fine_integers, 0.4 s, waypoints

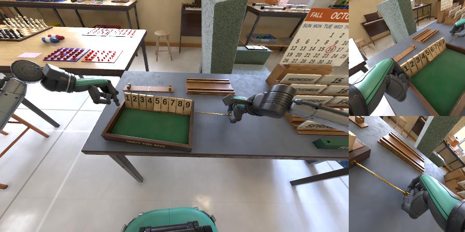R 508 -279 5, 1 0 -100, 98 -20 1, 1, tips 18 34 106, 19 56 108, 6 45 63, -11 43 56, -22 42 51. L 561 182 62, -18 -41 -89, -84 53 -7, 0, tips 21 -44 80, 18 -48 125, 6 -43 74, -10 -40 66, -22 -39 60. Base. Head -5 33. Camera 220 -8 387, 63 -7 -77, -8 -100 3
50821,-27896,531,24318,19824,89,104,1845,3429,10610,1878,5575,10751,620,4491,6253,-1052,4262,5571,-2208,4161,5069,56090,18242,6173,12984,-24139,4025,0,2097,-4393,8046,1757,-4768,12453,618,-4318,7424,-959,-4034,6607,-2201,-3855,5983,0,0,0,-857,5745

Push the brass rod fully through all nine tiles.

50817,-27892,595,24324,19806,88,0,2065,4518,10019,2063,4549,10136,621,4496,6248,-1075,4285,5556,-2130,4075,5127,53830,14476,5801,15400,-25865,5599,0,2142,-4432,8059,1678,-4738,12413,619,-4318,7416,-956,-4035,6598,-2199,-3855,5975,1,-3,2,-852,5743
